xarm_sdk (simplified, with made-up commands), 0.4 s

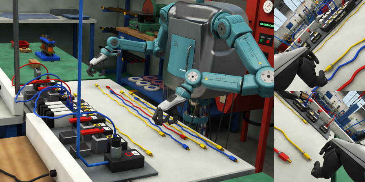R 342 -512 47, 0 0 -100, 100 -2 0, 16, tips 17 25 107, 17 69 108, 6 44 74. L 362 287 46, 0 1 -100, -100 3 0, 15, tips 17 -25 107, 17 -68 107, 7 -43 74. Base. Camera 1204 1595 633, -45 -85 -28, -89 46 6
right.set_servo_cartesian([341.9, -512.5, 46.8, -180.0, 0.2, 88.6])
right.set_gripper_position(145)
right.move_thumb(16.8, 24.8, 106.6)
right.move_index(17.1, 68.6, 107.6)
right.move_middle(6.5, 43.8, 74.4)
left.set_servo_cartesian([362.4, 287.3, 46.0, 179.8, 0.3, -91.7])
left.set_gripper_position(137)
left.move_thumb(16.9, -25.2, 106.5)
left.move_index(17.1, -68.3, 107.4)
left.move_middle(6.6, -43.0, 74.5)
base.move(0.0, 0.0, 0.0)

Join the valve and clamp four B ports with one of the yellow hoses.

right.set_servo_cartesian([344.5, -480.9, 18.5, -177.2, -0.3, 85.8])
right.set_gripper_position(86)
right.move_thumb(17.0, 30.7, 105.2)
right.move_index(17.3, 63.6, 106.2)
right.move_middle(6.5, 43.8, 73.2)
left.set_servo_cartesian([369.4, 269.6, 7.4, 177.2, 0.1, -91.7])
left.set_gripper_position(83)
left.move_thumb(17.0, -30.6, 105.2)
left.move_index(17.3, -63.3, 106.0)
left.move_middle(6.6, -43.0, 73.3)
base.move(0.1, 0.1, 0.0)
